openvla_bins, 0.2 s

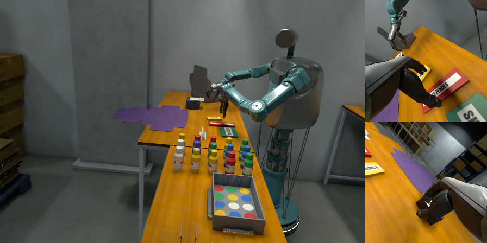R 230 -190 2168, -31 92 25, -90 -20 -39, 30, tips 15 24 124, 21 69 125, 4 69 125. L 276 -51 1864, -6 94 34, -3 34 -94, 84, tips 15 3 124, 21 -96 125, 4 -97 125. Base. Camera 658, 6 -94 -34

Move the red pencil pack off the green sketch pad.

128 128 128 128 128 128 80 128 128 128 128 128 128 128 128 128 128 128 128 128 128 128 225 128 128 128 128 128 128 128 128 128 128 128 128
